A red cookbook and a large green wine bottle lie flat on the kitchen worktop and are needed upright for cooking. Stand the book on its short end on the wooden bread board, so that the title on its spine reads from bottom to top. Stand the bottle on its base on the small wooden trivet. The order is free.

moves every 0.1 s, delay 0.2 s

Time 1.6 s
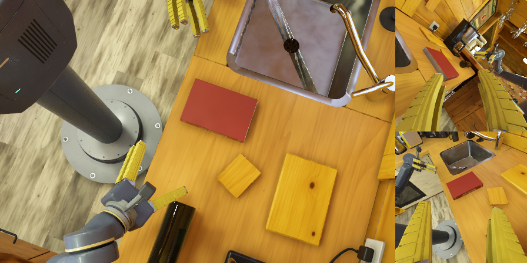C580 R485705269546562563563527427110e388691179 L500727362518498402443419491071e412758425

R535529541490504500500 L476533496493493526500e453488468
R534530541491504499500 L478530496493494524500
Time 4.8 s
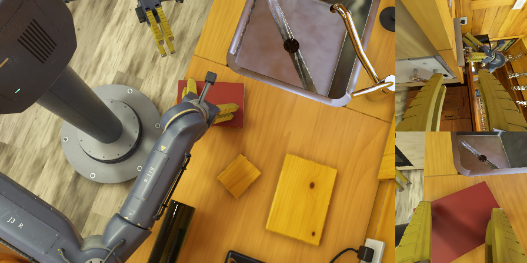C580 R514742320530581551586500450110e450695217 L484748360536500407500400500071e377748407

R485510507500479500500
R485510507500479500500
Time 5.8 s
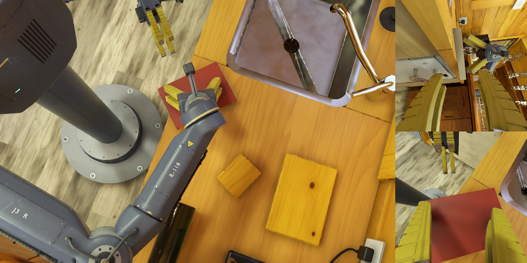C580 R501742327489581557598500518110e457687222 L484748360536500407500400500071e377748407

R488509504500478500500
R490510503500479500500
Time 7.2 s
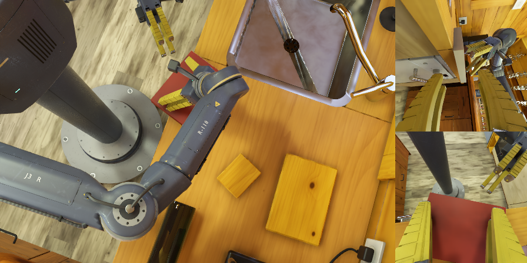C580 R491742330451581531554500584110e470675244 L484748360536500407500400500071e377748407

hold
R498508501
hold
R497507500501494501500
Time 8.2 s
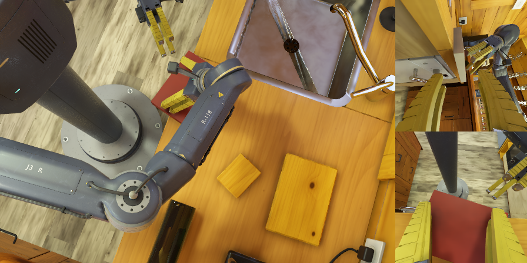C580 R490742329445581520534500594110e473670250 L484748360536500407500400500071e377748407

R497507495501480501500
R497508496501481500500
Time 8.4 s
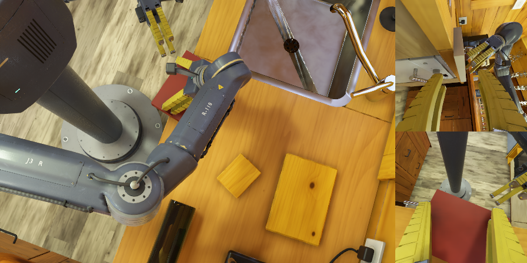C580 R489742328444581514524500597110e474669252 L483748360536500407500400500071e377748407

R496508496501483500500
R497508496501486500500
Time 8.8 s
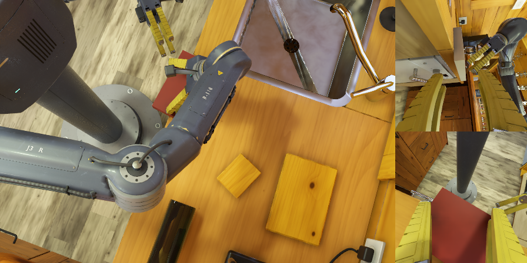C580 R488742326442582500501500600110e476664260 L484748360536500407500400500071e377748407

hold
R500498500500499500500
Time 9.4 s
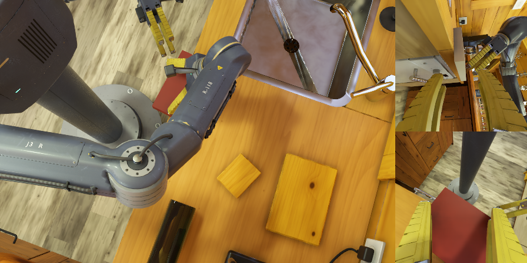C580 R488741326442582499498500600110e476662261 L484748360536500407500400500071e377748407

R510499507500528501500
R511499507500529500500
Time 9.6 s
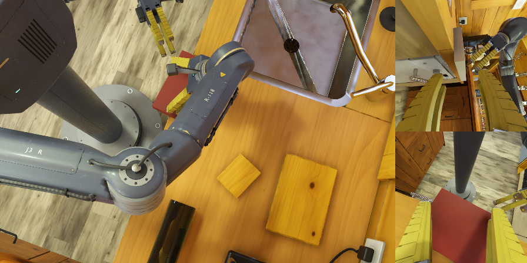C580 R490739327442581508513500599110e476663258 L484748360536500407500400500071e377748407

R512499507500529500500
R510500506501525500500
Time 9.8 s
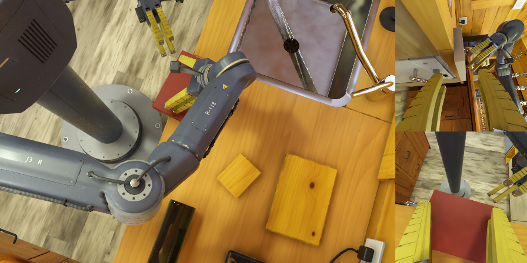C580 R492739329445581520534500594110e474667253 L484748360536500407500400500071e377748407

R507500504501519500500
R504500502500511500500
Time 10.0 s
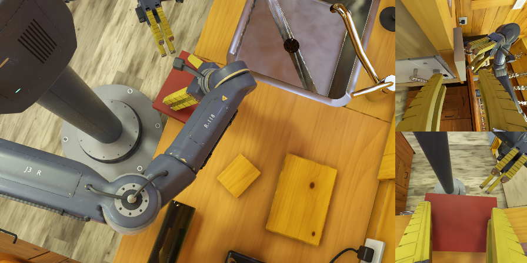C580 R494739330450581531553500585110e472671247 L484748360536500407500400500071e377748407

hold
hold
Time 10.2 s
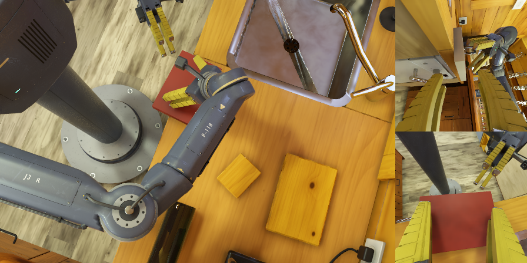C580 R496739331454581537563500577110e470674243 L484748360536500407500400500071e377748407

R500500500501500500500
hold
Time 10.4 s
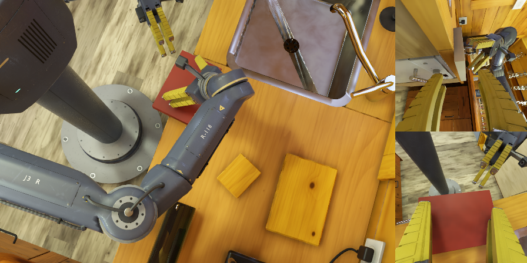C580 R496739331455581538564500577110e470674242 L484748360536500407500400500071e377748407

R500505500500501500500
R500510500500502499500
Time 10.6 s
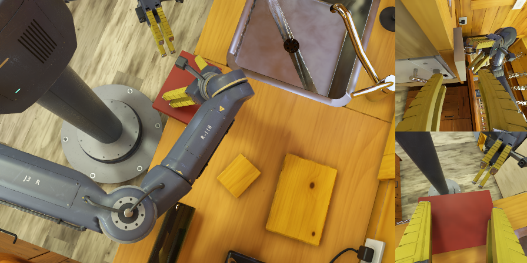C580 R496739331455581538564500576110e470674242 L484748360536500407500400500071e377748407

R500513500500502499500
R500512500500501500500
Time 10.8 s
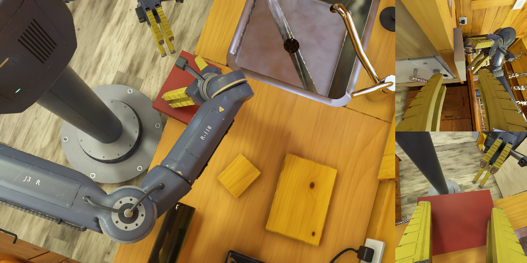C580 R496741331455581539565500576110e470675242 L484748360536500407500400500071e377748407

R500512500
hold
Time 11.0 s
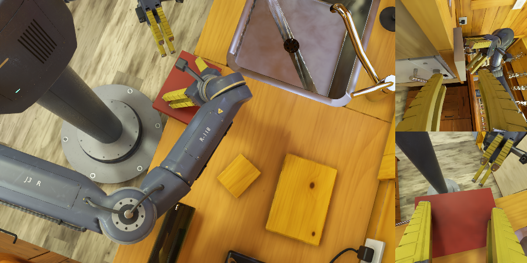C580 R496742331456581539566500575110e469676242 L484748360536500407500400500071e377748407

R499511498500497500500
R497511496500492500500
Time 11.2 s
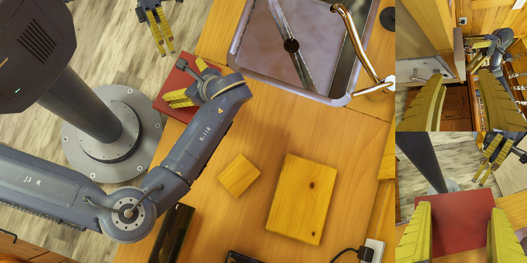C580 R496742331456581539566500575110e469676242 L483748360536500407500400500071e377748407

R494512493501487500500
R492512491501483500500
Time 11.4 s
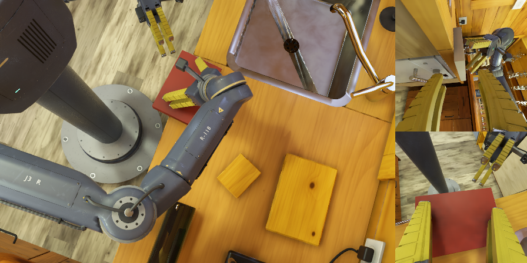C580 R496742331455581538565500576110e470676242 L483748360536500407500400500071e377748407

R492512490500480500500
R492512489501479500500
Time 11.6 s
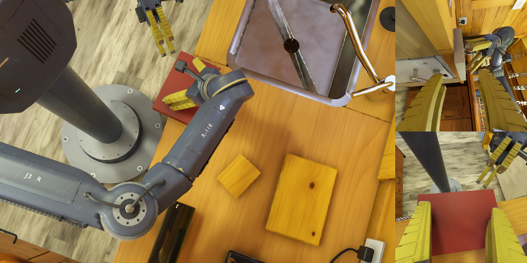C580 R495742330452581534558500582110e470675244 L483748360536500407500400500071e377748407

R492512489501479500500
R492511489501480500500
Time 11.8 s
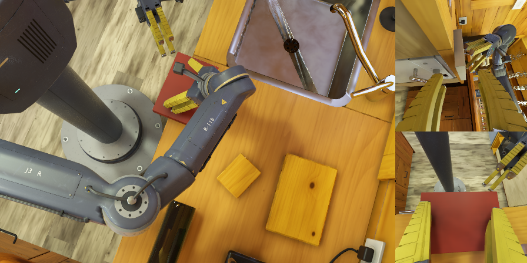C580 R494742328448581527546500589110e472672246 L484748360536500407500400500071e377748407

R493511491501483500500
R494512492501487500500
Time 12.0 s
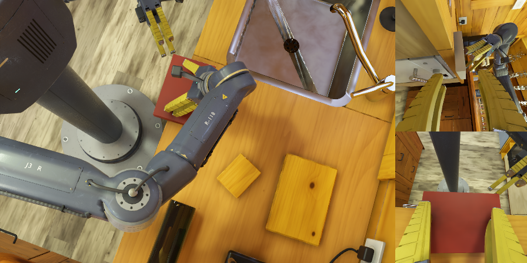C580 R492742326445581520535500594110e473670249 L483748360536500407500400500071e377748407

R496512495501491500500
hold
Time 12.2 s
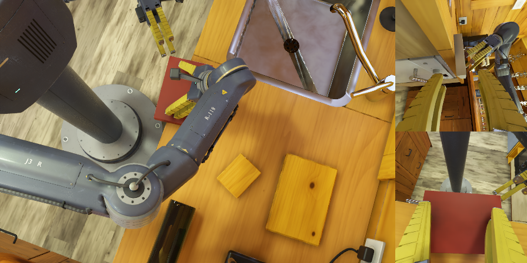C580 R491742325444581515526500597110e474668251 L483748360536500407500400500071e377748407

hold
R499511497501497501500
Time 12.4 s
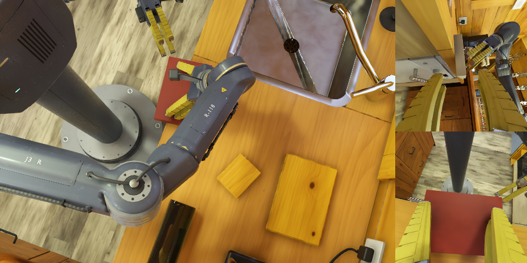C580 R491742324444582513523500597110e474667252 L483748360536500407500400500071e377748407

hold
hold
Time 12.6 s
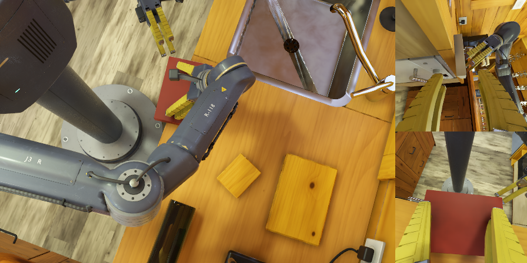C580 R491742324444582513523500597110e474667252 L483748360536500407500400500071e377748407

R498511496501495500500
R497511494501492500500
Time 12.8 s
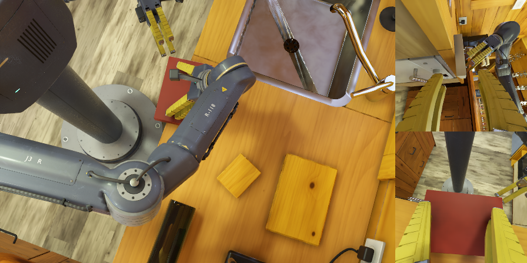C580 R491742324443581513522500597110e474667252 L483748360536500407500400500071e377748407

R496511492501489501500
R495511491501487501500
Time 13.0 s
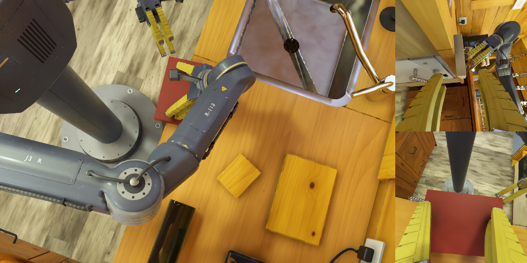C580 R491742324443582512520500598110e474666252 L483748360536500407500400500071e377748407

R495511490501485500500
R495511489501485500500
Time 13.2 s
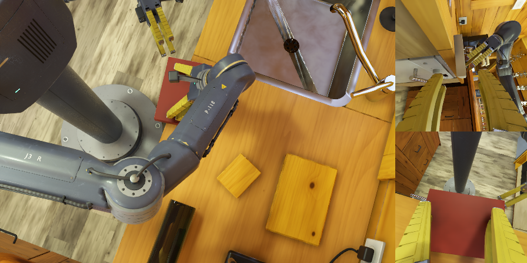C580 R490742323443581508514500599109e474665253 L483748360536500407500400500071e377748407

R496511491501487501500
R496510493501491501500
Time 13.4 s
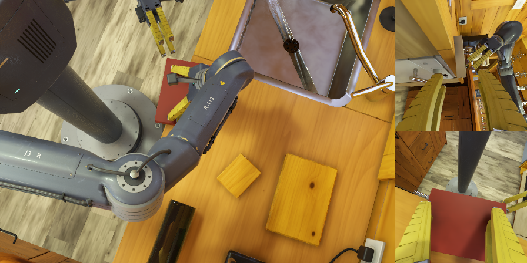C580 R489742321443582503505500600109e475663255 L483748360536500407500400500071e377748407

R497510495500494501500
hold
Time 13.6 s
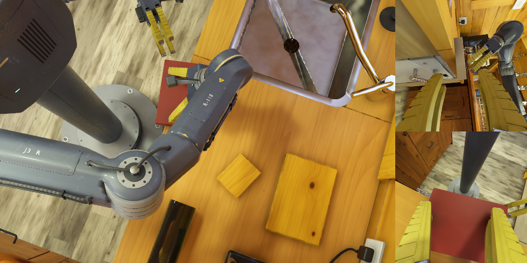C580 R489742320442582499498500600109e475662256 L483748360536500407500400500071e377748407

hold
R498505497 L501500491500500500494e499499503
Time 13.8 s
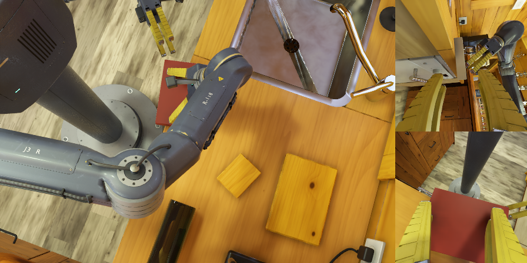C580 R489742320443582498496500600109e475661257 L483748360536500407500400500071e377748407

R498499497501498501500 L503500480e500499503
R498488498502501501500 L505500468e502503495
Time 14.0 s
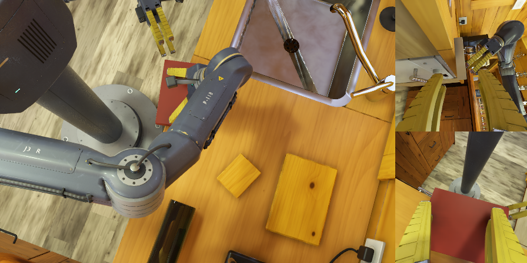C580 R489742320442582498496500600109e475661257 L484748360536500407500400500071e377748407

R498476501504505501500 L506500460e504505494
R498472504505509500500 L507499463500499501500e507506493
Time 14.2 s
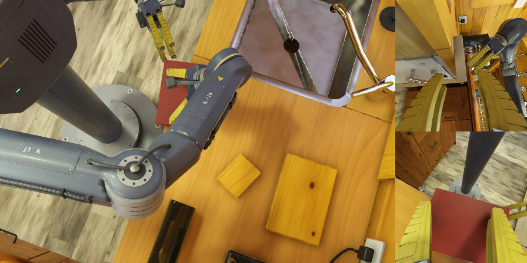C580 R488742319442582498496499600110e475661256 L484748354536500407500400500066e377748408

R499483503504508500500 L505499480
L502500494
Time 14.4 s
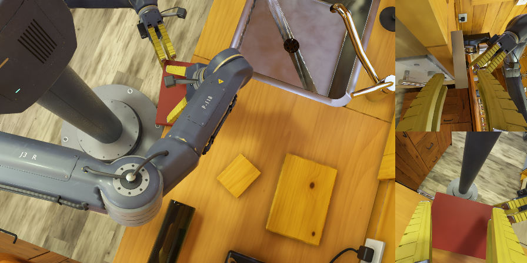C580 R488736320442582503501496600110e474659253 L485748345536499407500400500066e378749406

hold
R500500500
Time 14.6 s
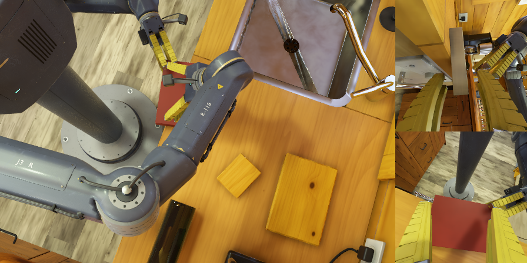C580 R488733320443582509506494600110e473658249 L486748342536500407500400500066e379751404

hold
R500494502502504500500 L501500497
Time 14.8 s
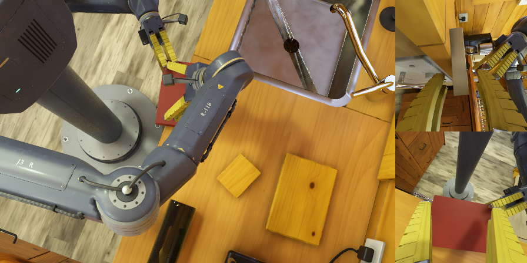C580 R488733320443582509506494600110e473658249 L486748342536500407501400500066e379751404

R499485505504510499500 L503500492e504502503
R499480505505513499500 L504499488e506503506
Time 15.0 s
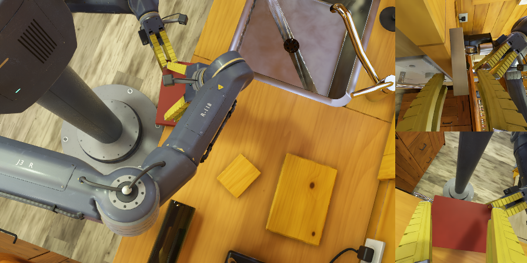C580 R488732321443581509507493600110e473658249 L486748342536500407501400500066e379751404

R499479506506514499500 L505499489500500499500e507503506
R499478506507515499500 L503500492e505502504
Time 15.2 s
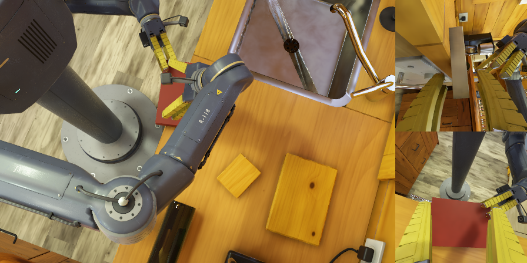C580 R487728322445582517515490598110e472659245 L487748340536500407501400500066e379751405

R498476506508516500500 Le502501501
R497474506508517500500
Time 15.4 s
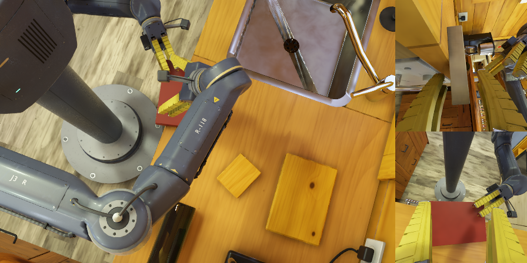C580 R487724323448581526526485596110e470659240 L488748337536500407500400500066e381752406

R497474506509517499500
R498475506509516499500
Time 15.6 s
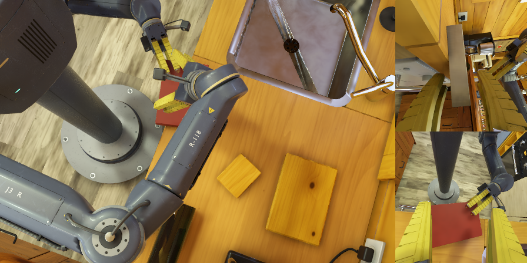C580 R487718324452580537537480591110e467661234 L488748337536500407500400500066e381752406

R498476505508515500500
R498482504507512500500
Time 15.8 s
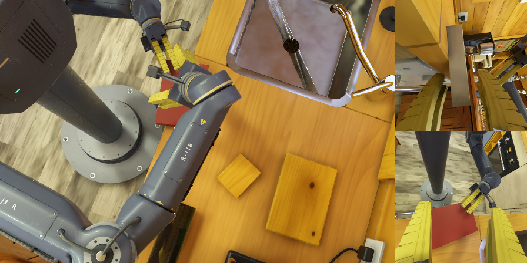C580 R486713326459578548548474584110e463663227 L488748337536500407500400500066e381752406

R499488503505508500500
R500494502503504500500
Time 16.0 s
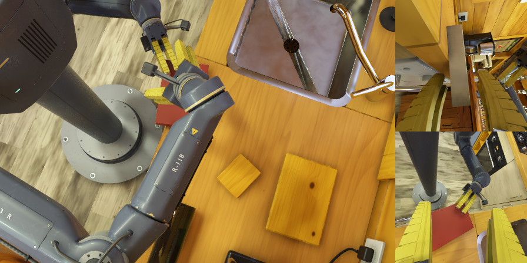C580 R486708327465575556556469577110e460665222 L488748337536500407500400500066e381752406

R500498501501502500500
hold
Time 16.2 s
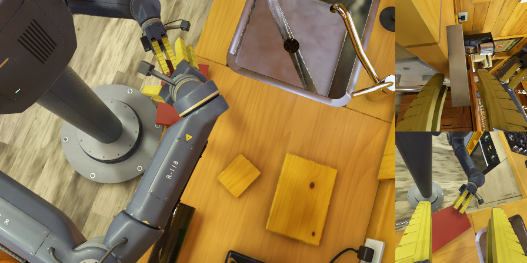C580 R486705327468574560560467573110e458666220 L488748337536500407500400500066e381752406

R500500500 L500500500500500500460
L500500500500500500460
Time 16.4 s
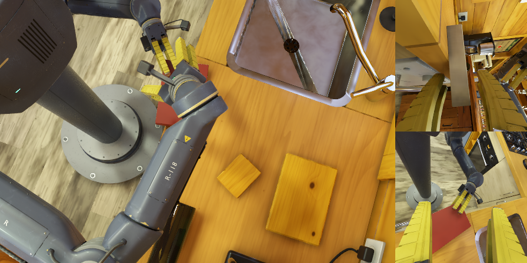C580 R486705327469573560561467572110e458667219 L488748337536500407500400500066e381752406

L500500500500500500460
hold
L500500500500500500460
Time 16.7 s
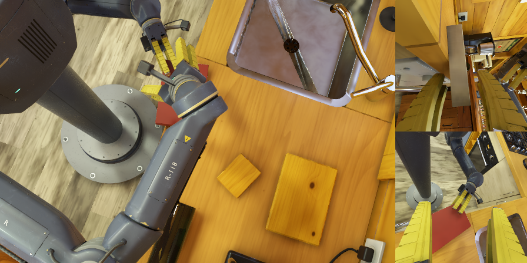C580 R486705327469573560561467572110e458667219 L488748337536500407500400500066e381752406

L500500500500500500460
L500500500500500500463
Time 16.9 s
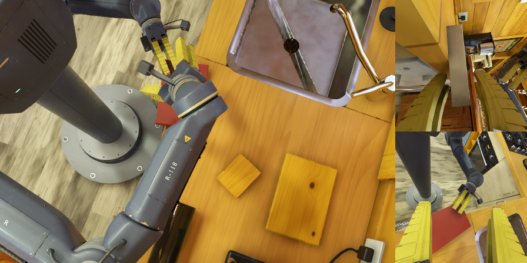C580 R486705327469573560561467572110e458667219 L488748337536500407500400500050e381752406

hold
hold
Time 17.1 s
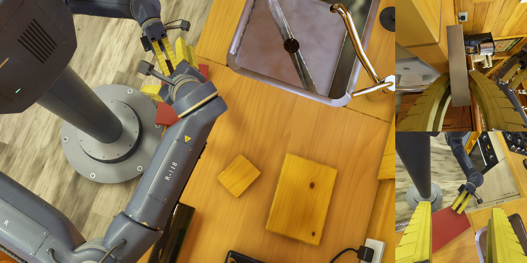C580 R486705327469573560561467572110e458667219 L488748337536500407500400500028e381752406

hold
hold
hold
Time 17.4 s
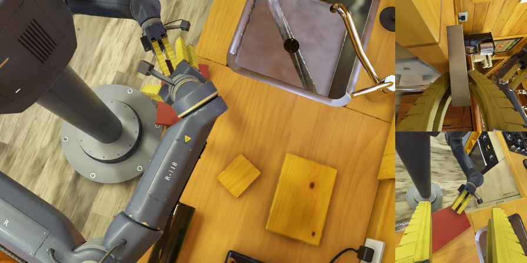C580 R486705327468573560561467572110e458667219 L488748337536500407500400500028e381752406

hold
L503496498
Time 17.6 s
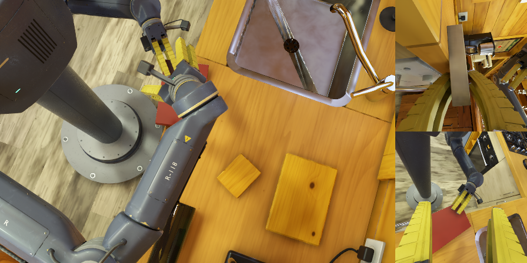C580 R486705327468573560561467572110e458667219 L488748337536500407500400500026e381752406

L507492497
L513487495
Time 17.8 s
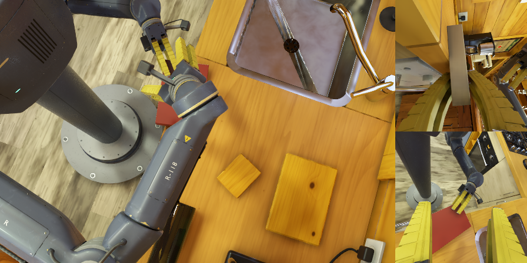C580 R486705327468573560561467572110e458667219 L488748337536500407500400500025e381752406

L518482494
L519479494
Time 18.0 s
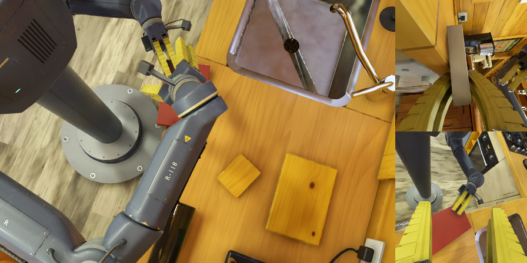C580 R486705327468573560561467572110e458667219 L489747336536500407500400500025e383753406

L521479494
L521481494
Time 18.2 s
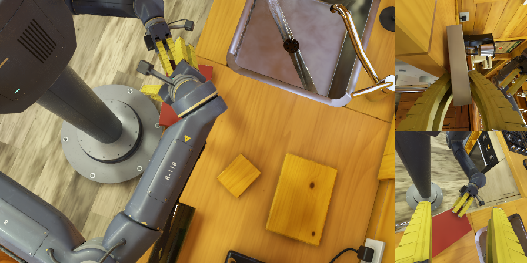C580 R485705328469573560561467572110e458667219 L491745335535503407505400499026e386754407

hold
hold
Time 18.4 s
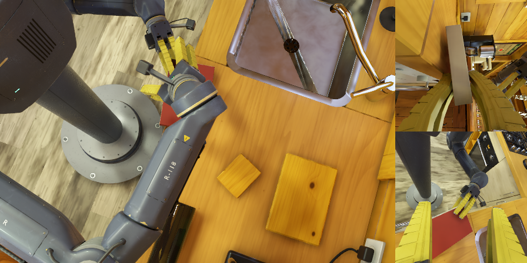C580 R485705328469573560561467572110e458667219 L492742335536503407507400499026e388755407

L498498500
hold
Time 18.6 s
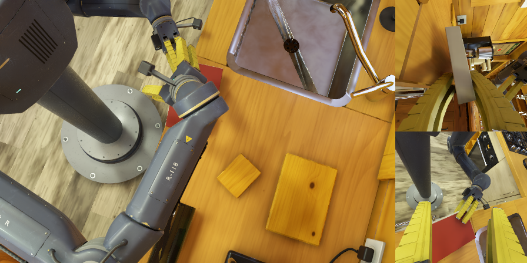C580 R486705327468573560561467572110e458667219 L497740334536501407502400499026e393758406

L502498499500501499500
L506496498501503498500
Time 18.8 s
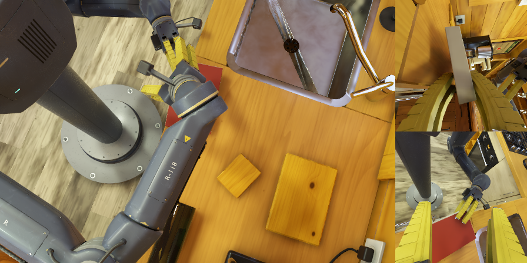C580 R486705327469573560561467572110e458667219 L497739334536501407500400499026e392758406

L513493495503505496500
L518489493505506494500
